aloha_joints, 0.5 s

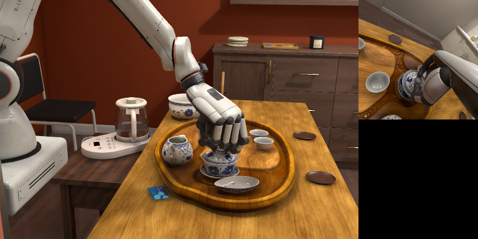R joints 63 17 122 128 -38 -65, 226 -523 94, 1 0 -100, -44 -90 0, 10, tips 24 42 155, 25 85 157, 9 62 95, -14 59 84, -31 57 76. Torso joints 463. Camera -830 -568 517, 94 14 -30, 15 -99 1
[1.094, 0.302, 2.122, 2.229, -0.661, -1.139, 0.08, 0.024, 0.042, 0.155, 0.025, 0.085, 0.157, 0.009, 0.062, 0.095, -0.014, 0.059, 0.084, -0.031, 0.057, 0.076, 0.463]

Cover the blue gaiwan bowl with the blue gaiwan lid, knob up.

[1.093, 0.305, 2.123, 2.223, -0.660, -1.131, 0.00, 0.025, 0.047, 0.154, 0.025, 0.082, 0.156, 0.009, 0.062, 0.094, -0.015, 0.060, 0.084, -0.031, 0.058, 0.075, 0.463]
